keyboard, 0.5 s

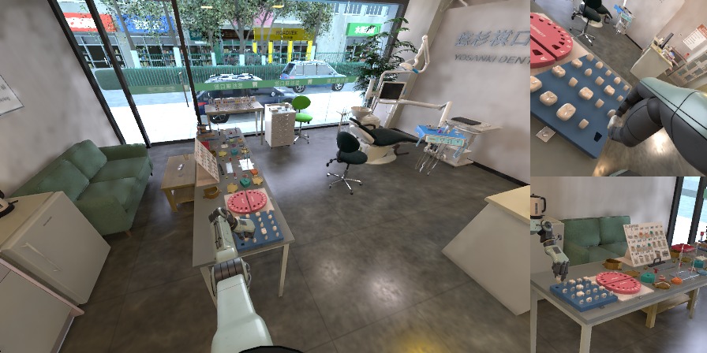R -104 867 625, 0 100 0, 93 0 37, 13, tips 19 33 149, 21 76 151, 8 54 76, -14 52 67. Base. Head 5 36. Camera 939, 0 59 81, 100 0 0

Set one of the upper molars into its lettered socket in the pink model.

> d76 r6 w9 q24 x13
